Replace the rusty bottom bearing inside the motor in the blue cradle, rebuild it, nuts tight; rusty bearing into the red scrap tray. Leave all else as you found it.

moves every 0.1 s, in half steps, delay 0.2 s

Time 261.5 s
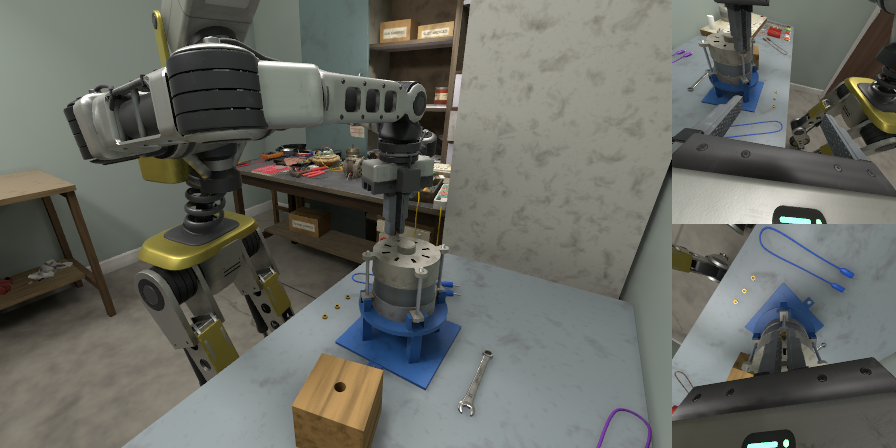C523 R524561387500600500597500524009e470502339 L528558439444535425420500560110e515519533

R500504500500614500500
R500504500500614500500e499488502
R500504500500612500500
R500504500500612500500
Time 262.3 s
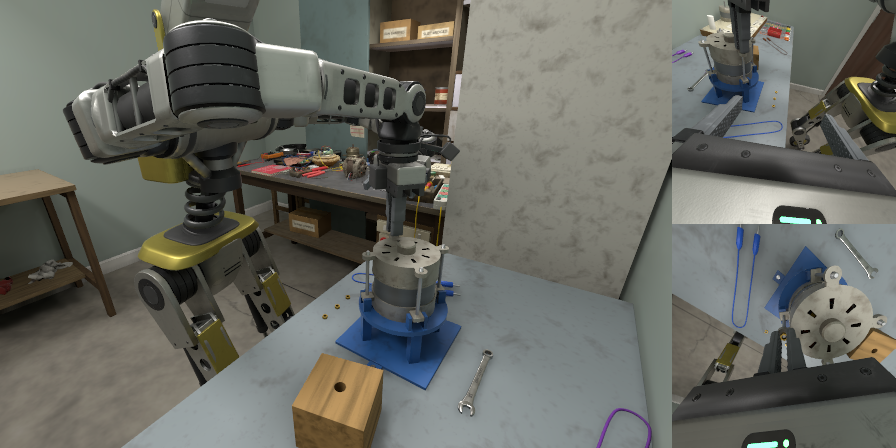C523 R524561386500600500512500401009e470498339 L528558439444535425420500560110e515519533

R499504502500614500500
R499504502500612500500
R499504502502612501500e501484508
R499504502502614501500
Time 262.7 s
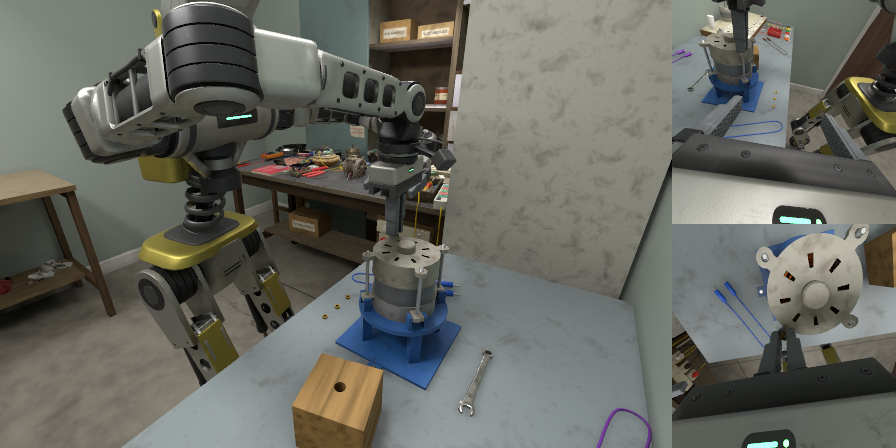C523 R524561386501600500442500419009e470494340 L528558438444535425420500560110e515519533

R499504502502614501500
R499504502502612501500
R499504502500606500500
R499504502499566502500
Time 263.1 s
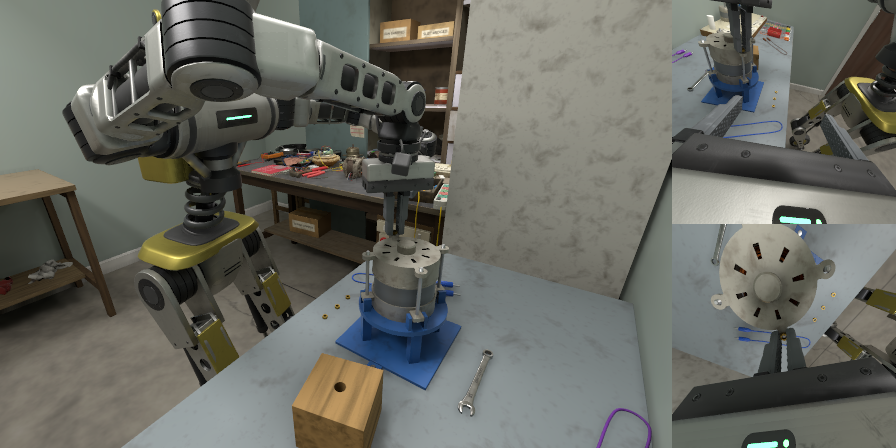C523 R524561386500600500401500489009e470491342 L528558439444535425420500560110e515519533

R499504502502524501500
hold
hold
R499504502500500500510
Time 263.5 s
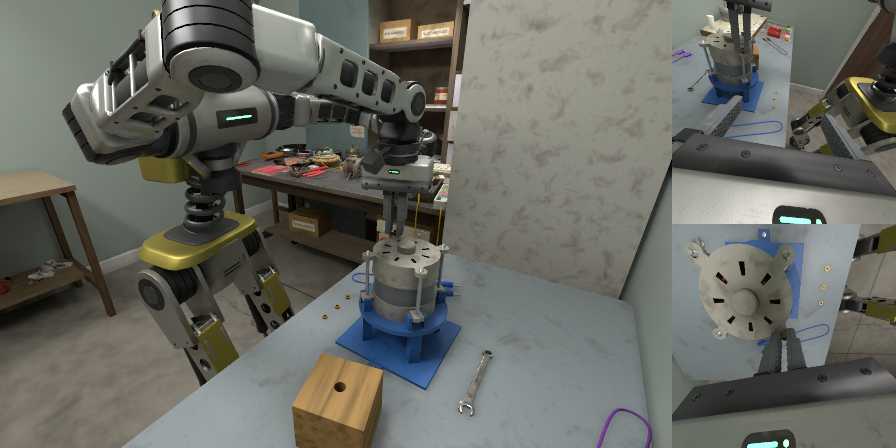C523 R524561386500600500408500539009e469488343 L528558439444535425420500560110e515519533

hold
hold
hold
R500498500500492500500
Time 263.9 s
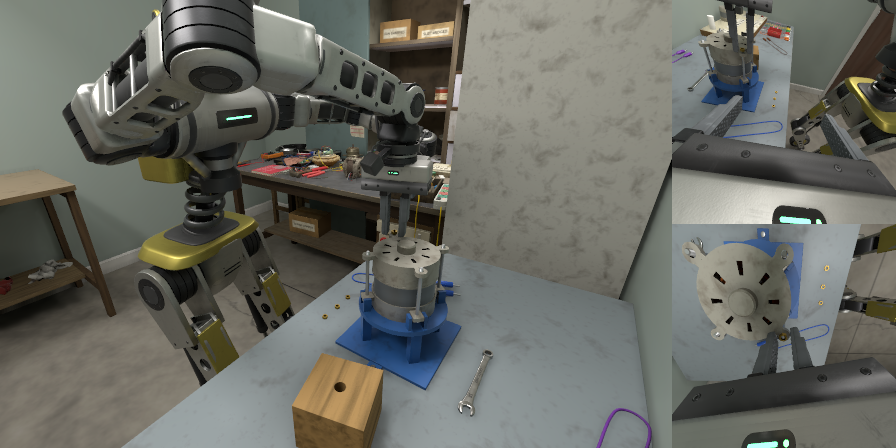C523 R524562387500600500408500539019e469489343 L528558439444535425420500560110e515519533

R500498500500452500500
R501500498500410500500
R501500498500390500500
R500500500500384500500e503512497
